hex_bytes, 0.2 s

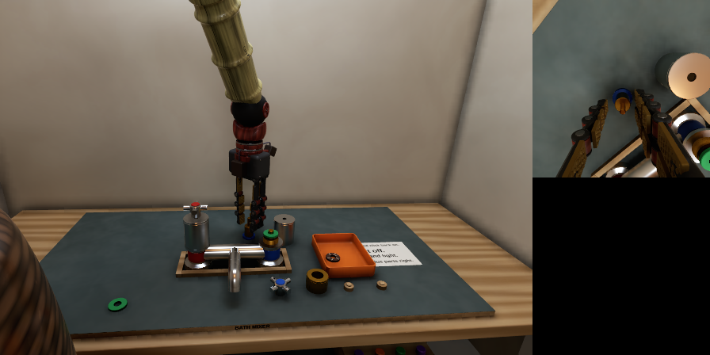R -35 384 742, 0 100 0, 80 1 -60, 38. Base. Camera 448, 1 34 94, 100 -3 0

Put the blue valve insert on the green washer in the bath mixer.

7FB8048D0800800800B56800800800
